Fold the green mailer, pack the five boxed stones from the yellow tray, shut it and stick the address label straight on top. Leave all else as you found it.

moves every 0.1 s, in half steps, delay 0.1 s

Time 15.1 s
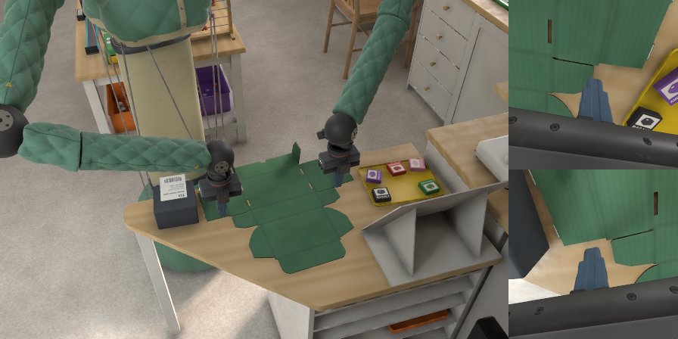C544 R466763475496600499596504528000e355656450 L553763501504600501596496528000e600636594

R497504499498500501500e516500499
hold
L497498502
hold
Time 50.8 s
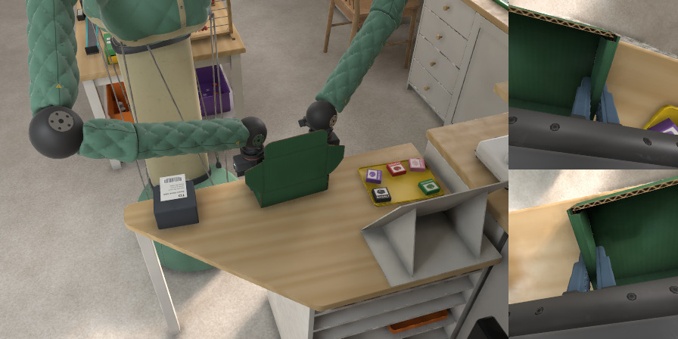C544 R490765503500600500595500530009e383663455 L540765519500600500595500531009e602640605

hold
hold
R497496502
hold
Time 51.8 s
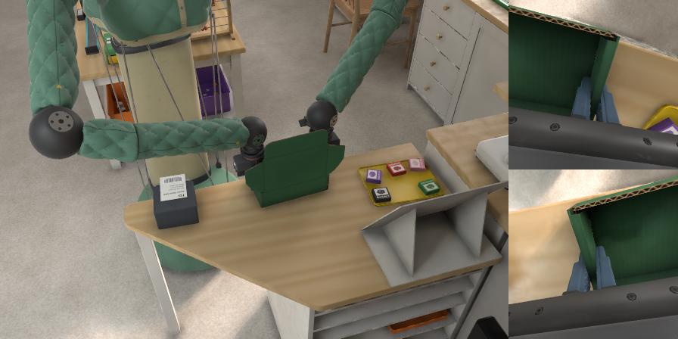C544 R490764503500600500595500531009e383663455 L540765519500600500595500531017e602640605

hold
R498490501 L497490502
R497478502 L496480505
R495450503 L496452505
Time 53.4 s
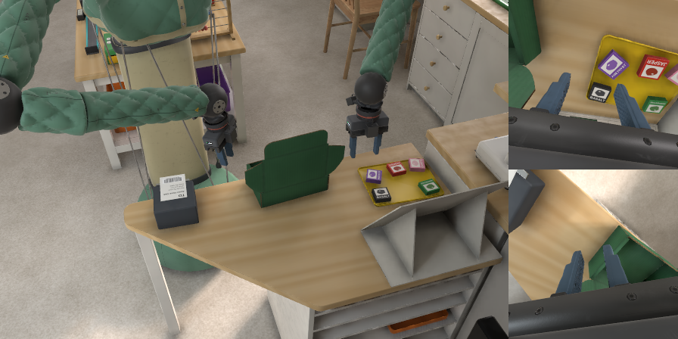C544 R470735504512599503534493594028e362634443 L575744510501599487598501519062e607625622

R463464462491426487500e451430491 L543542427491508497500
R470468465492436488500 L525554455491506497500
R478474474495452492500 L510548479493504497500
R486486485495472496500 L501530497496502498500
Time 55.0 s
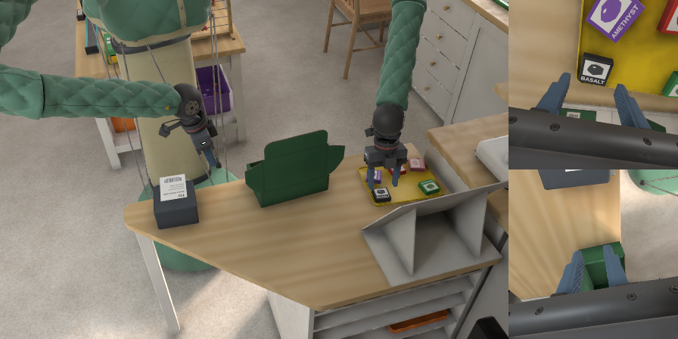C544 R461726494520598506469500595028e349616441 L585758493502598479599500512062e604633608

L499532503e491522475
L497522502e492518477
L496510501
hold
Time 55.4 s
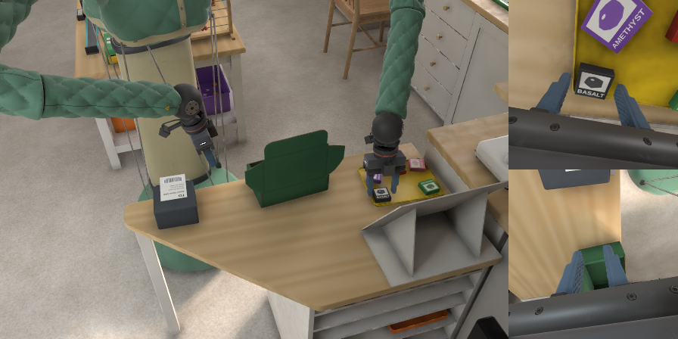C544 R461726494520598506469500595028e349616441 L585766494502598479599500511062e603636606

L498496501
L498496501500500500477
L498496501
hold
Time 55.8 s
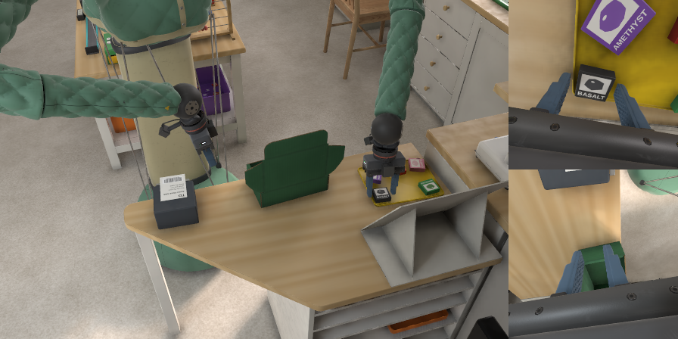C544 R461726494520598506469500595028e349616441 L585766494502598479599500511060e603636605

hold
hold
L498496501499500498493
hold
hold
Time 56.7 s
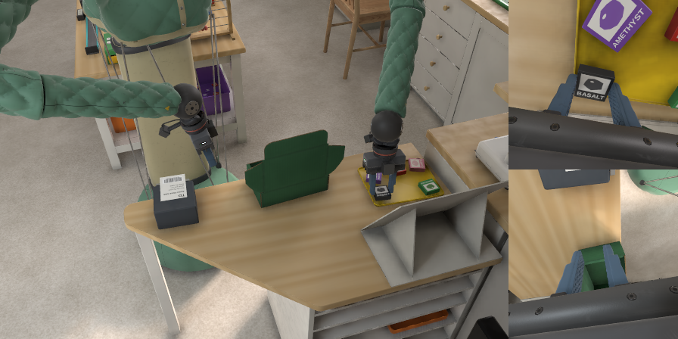C544 R461726494520598506469500595028e349616441 L585764494503598479599500511045e604635607

L453412549501496502500e512464545
L441432581501494502500e511468562
L437458605500492500500e507480574
L438472617500492500500e504486579
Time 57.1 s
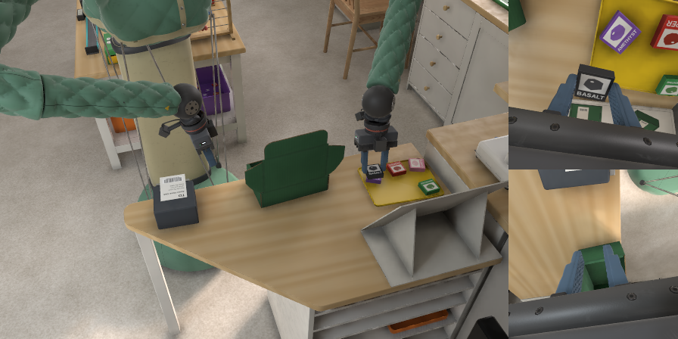C544 R461726494520598506469500595028e349616441 L578748500503598479599500513045e606627619

L435480616501492502500
L429482601501492502500
L412488559502490499500
L397492510502488499500e499524455
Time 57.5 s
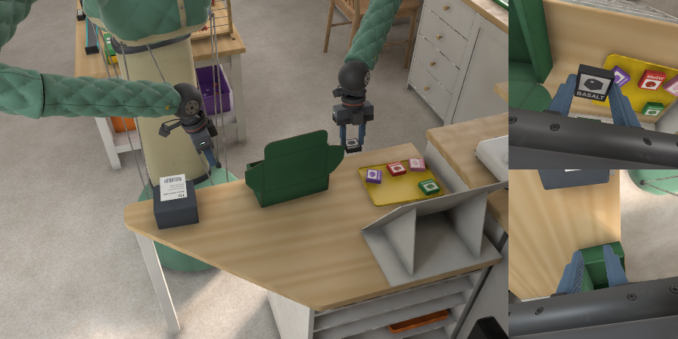C544 R461726494520598506470500595028e349616441 L563742526504598479598500519045e607624637

L391500457500490500500e498536401
L399504425500492500500e493540376
L403512413501492502500e484550365
L414522422500492500500e477552377
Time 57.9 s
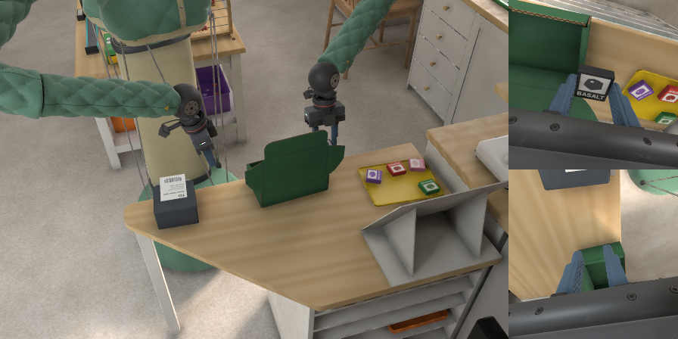C544 R461726494520598506470500595028e348616441 L542742520506598480596500527045e606630622

L440556451e475554407
L468584476e475556435
L490590495e478552462
L496572501e483540473
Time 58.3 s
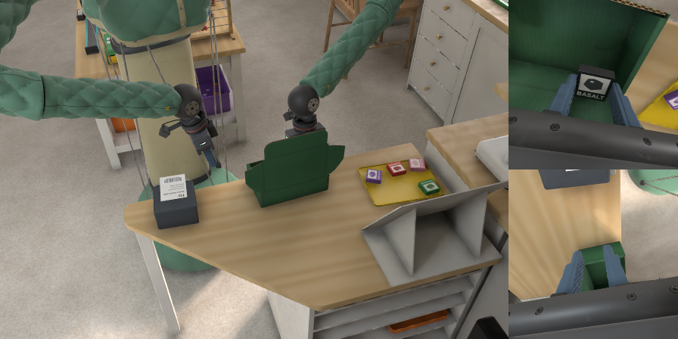C544 R461726494520598506469500595028e349616441 L530750509506598480595500530045e601641603

L498552501
L497534502500500500510
L498516501500498500508
hold
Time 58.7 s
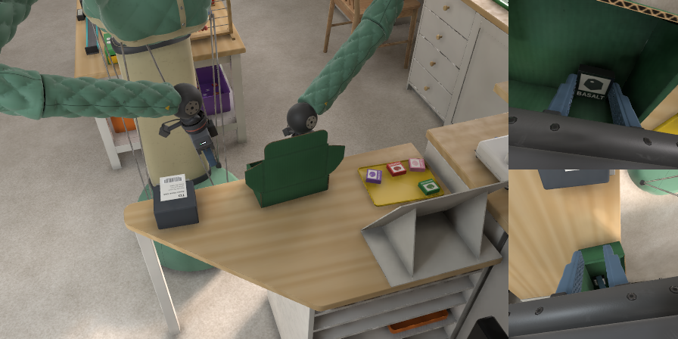C544 R461726494520598506469500595028e349616441 L530765508506598480595500530045e599647600

hold
hold
hold
L499480503
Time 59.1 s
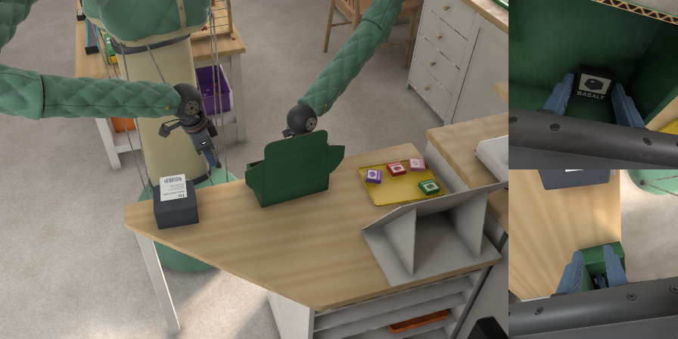C544 R461726494520598506470500595028e349616441 L529766508506598480595500531053e599648600

L496460505
L494428509
L497406514500502500500e517452515
L519406514500506500500
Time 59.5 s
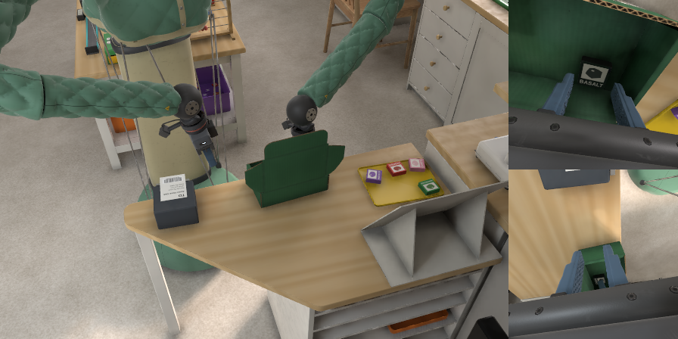C544 R461726494520598506469500595028e349616441 L529756509506598480595500531053e600645603

L546426513502514499509
L583462510502522499500
L613488508502528499500
L629502507501532502500e512460552
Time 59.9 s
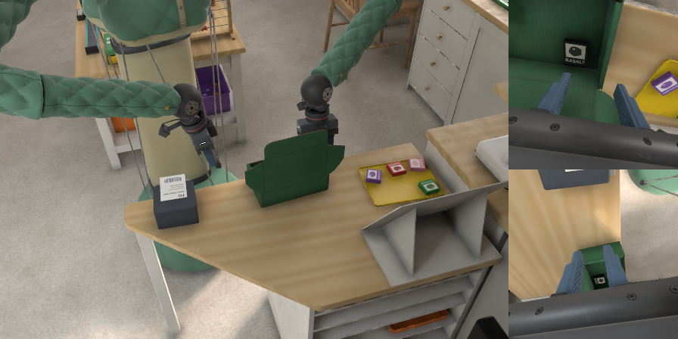C544 R461726494520598506469500595028e349616441 L538744511505598480598500522061e604633612

L629502507501534502500e509462539
L632500505500534500500e507468536
L621504507499534498500e503482527
L603524507499534498500e501494509
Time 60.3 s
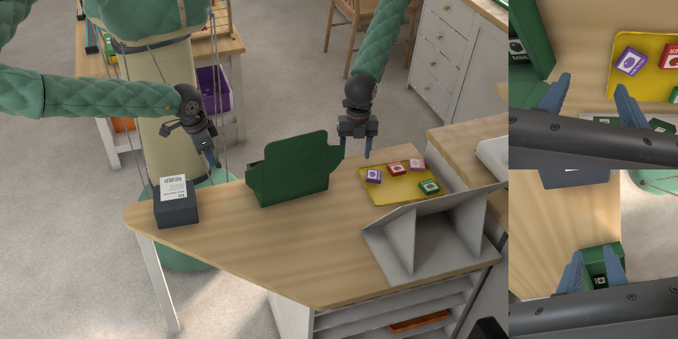C544 R461726494520598506469500595028e349616441 L569745513498598480600501495062e607625624

L573544505499532498500
L542550502499524498500
L514538500497514499500
L498522501
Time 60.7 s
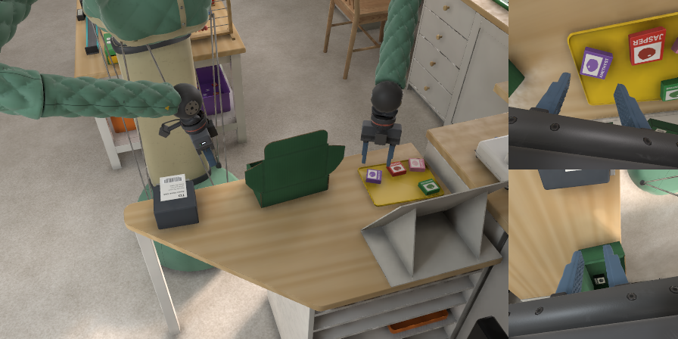C544 R461726494520598506469500595028e348616441 L583754513495598480597500475062e607625626

hold
L497496502502500499500
hold
hold
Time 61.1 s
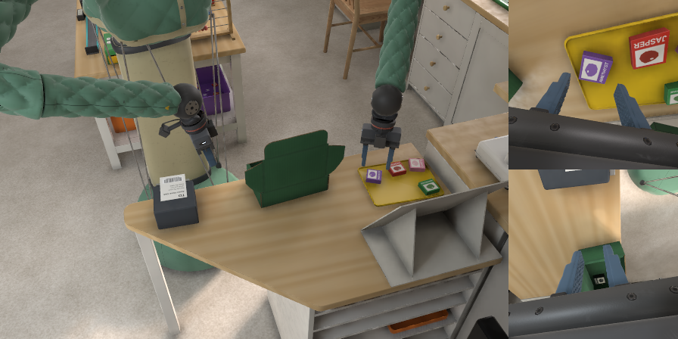C544 R461726494520598506469500595028e349616441 L583756514494598480597500474062e607626625

L497506499
L496518501500498500500
L497530502
L496536505
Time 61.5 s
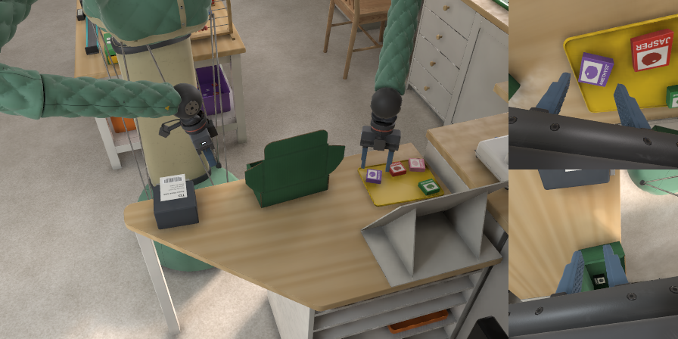C544 R461726494520598506469500595028e349616441 L583758513494598480597500474062e606627624

L497532502
L496524501e496514472
L496512501
L498500501
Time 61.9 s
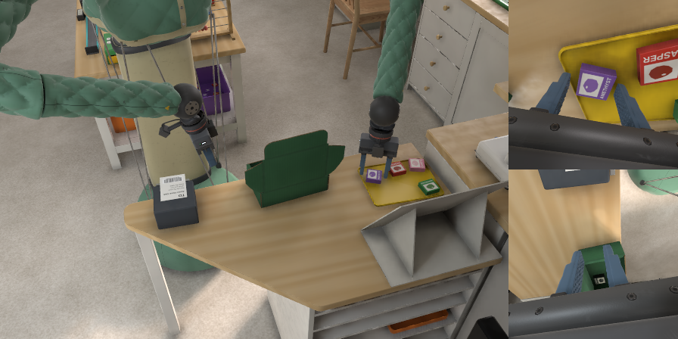C544 R461726494520598506469500595028e349616441 L583766514494598480597500475062e606631621

hold
L499496503500498500477
hold
hold
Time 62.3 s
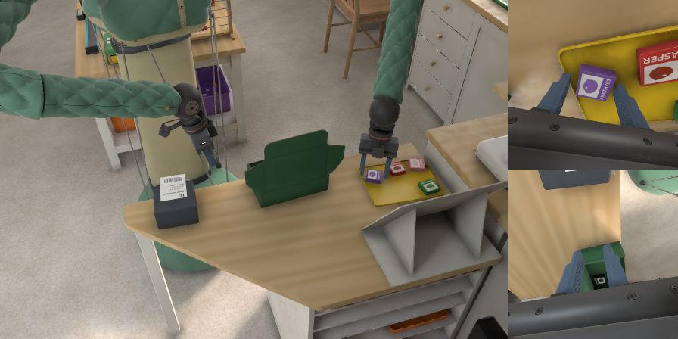C544 R461726494520598506469500595028e349616441 L583766514494598480597500475061e606631620

hold
hold
L497496502499500498492
hold
hold
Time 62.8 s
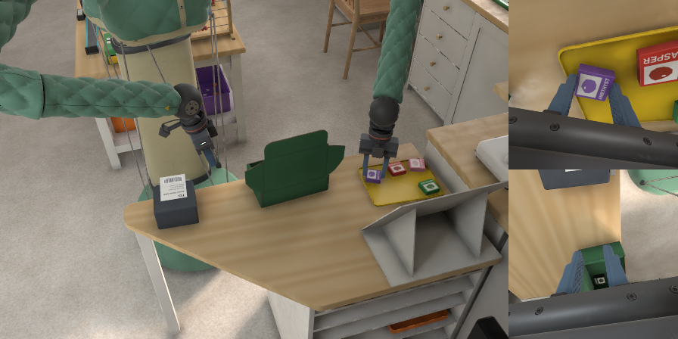C544 R461726494520598506469500595028e349616441 L583766514495598480597500476045e606631621

hold
L497482499
L496462501
L484432501
L469410508
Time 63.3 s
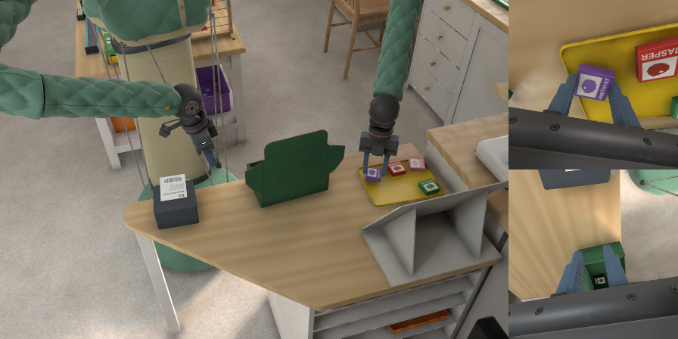C544 R461726494520598506469500595028e349616441 L583764514495598480597500476045e606629622

L448408529500494500500e506466534
L428424559501486502500
L416446576501482502500
L407462577503478501500
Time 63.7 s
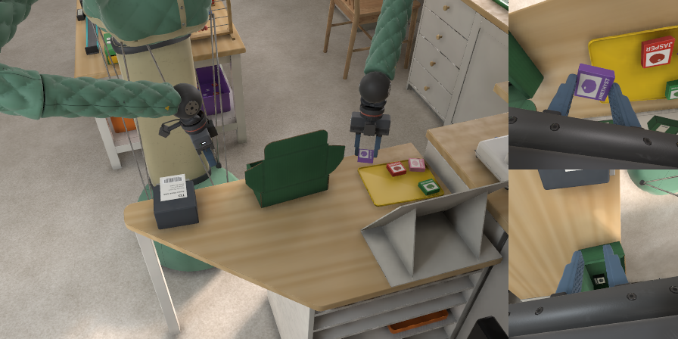C544 R461726494520598506469500595028e348616441 L575748518496598479598499478045e607622632

L392478546503476501500
L381486508500474500500e500524452
L383496466500474500500e500532405
L384500442500476500500
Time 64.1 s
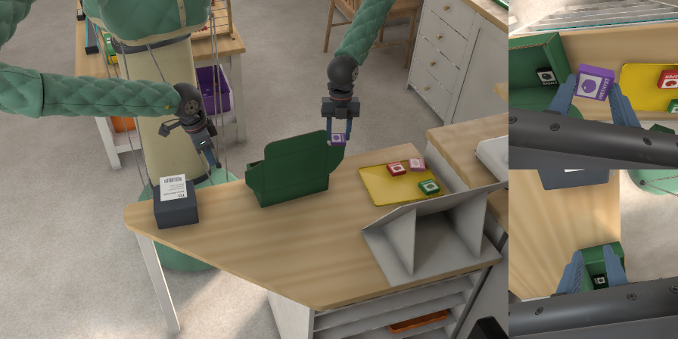C544 R461726494520598506470501595028e348616441 L552741529499598479600500497045e607624635

L389502432501478502500
L388502430500478500500
L389502432500478500500e470554367
L390502433497480499500e463554369
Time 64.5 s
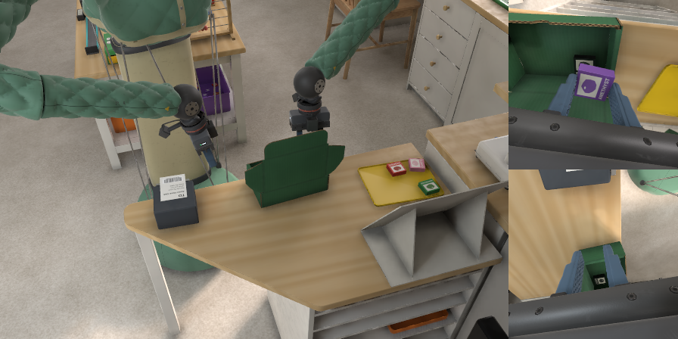C544 R461726494520598506469500595028e349616441 L529742516503598480599500514045e604634612

L396510436497480499500e456554378
L408524443497480499500e452556390
L440556463
L470586484500496500500
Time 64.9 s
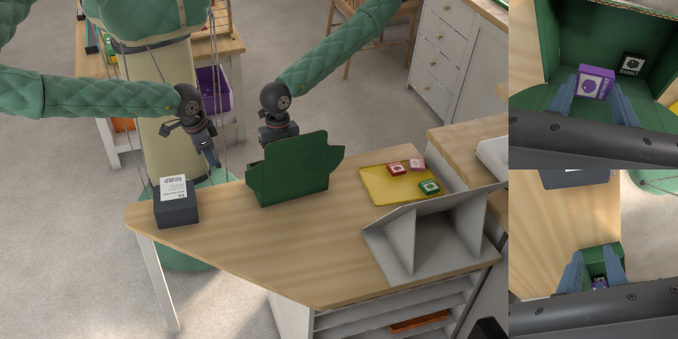C544 R461726494520598506469500595028e349616441 L510744504506598480596500527045e596645588

L489590498
L498570504e480536487
L499548503e485522488
L501530502500500500510e489516490
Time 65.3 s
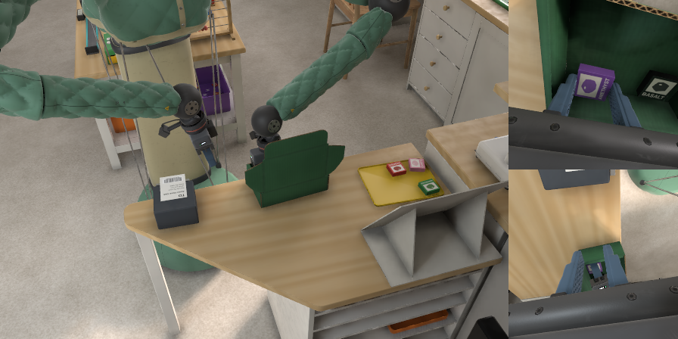C544 R461726494520598506469500595028e349616441 L504760500506598480595500531045e591655582

L498516501500500500508e493512493
hold
L498498501
hold
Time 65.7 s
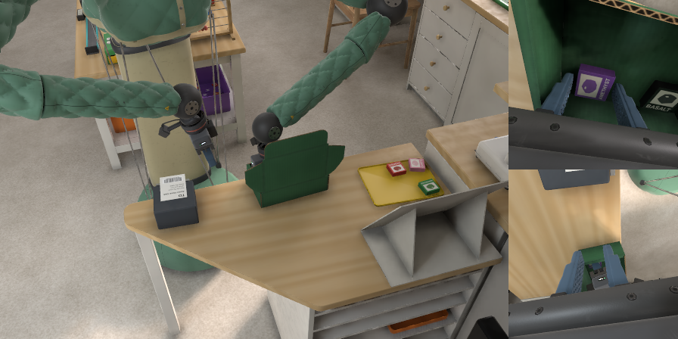C544 R461726494520598506470500595028e349616441 L504766500506598480595500531053e590657582

hold
hold
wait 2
L497482502
L496462505
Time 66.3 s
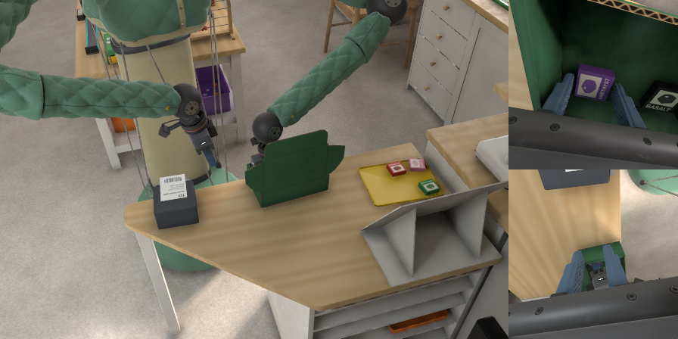C544 R461726494520598506469500595028e349616441 L505766500506598480595500530053e590657582

L497428509e514468503
L500404514e522454507
L516402525e528446525
L538426537500500500509e533450548
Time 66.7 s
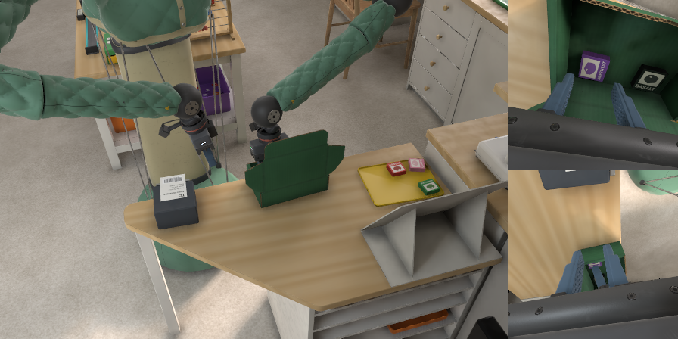C544 R461726494520598506469500595028e349616441 L505751502506598480595500530053e593651584

L572452551e538450578
L595478562e538454599
L611490568e533456612
L614490569e529452617
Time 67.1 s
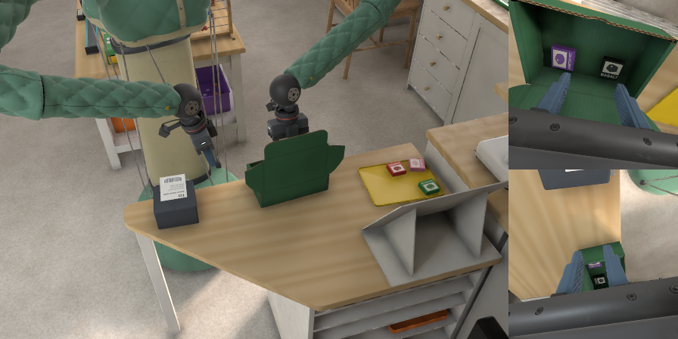C544 R461726494520598506469500595028e349616441 L518743511506598480595500531062e601640600

L611490568500498500500e522452615
L609490565e513458608
L613492560e508458604
L615492549e503460589
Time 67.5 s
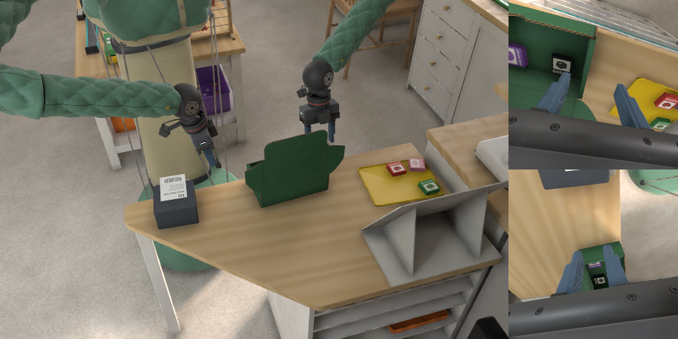C544 R461726494520598506469500595028e349616441 L544741527506598480595501531062e606630626

L621496524e500468559
L623500494
L619502463
L613504446
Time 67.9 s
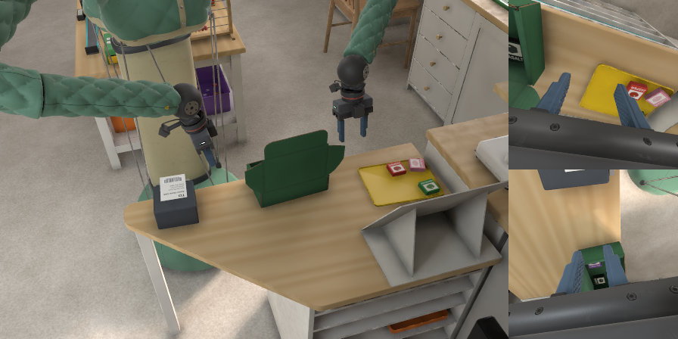C544 R461726494520598506470500595028e348616441 L569741530506598480595501531062e606623642

L612506434
L611504435501498497500e503506443
L607504437e503504438
L612504437e501508432
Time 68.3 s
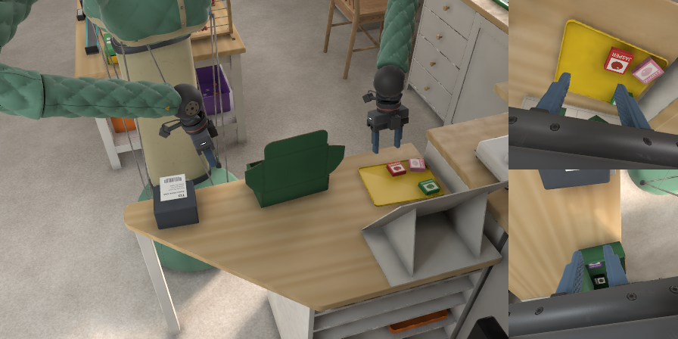C544 R461726494520598506469500595028e349616441 L590743518506598480595501532062e607623636

L607506440e499514429
L602510441
L584530450
L561548465
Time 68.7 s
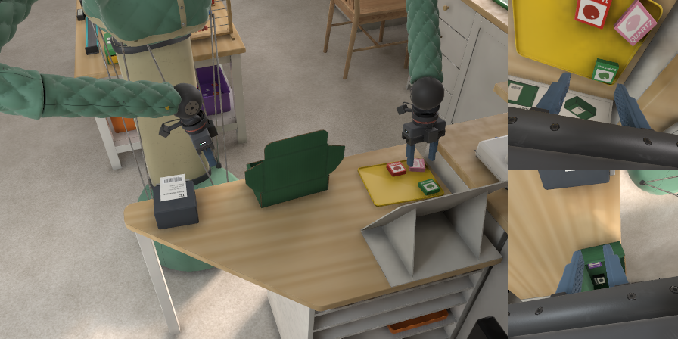C544 R461726494520598506469500595028e349616441 L616746504506598480595500532062e607624625

L530552483
L508538495499498498500
L498520501
L497504502
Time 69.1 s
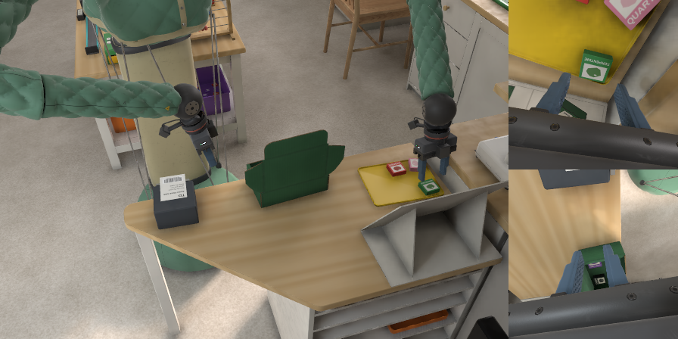C544 R461726494520598506469500595028e349616441 L622756500507598480595500533062e605630616

hold
hold
L497506502500502500500
L497518502
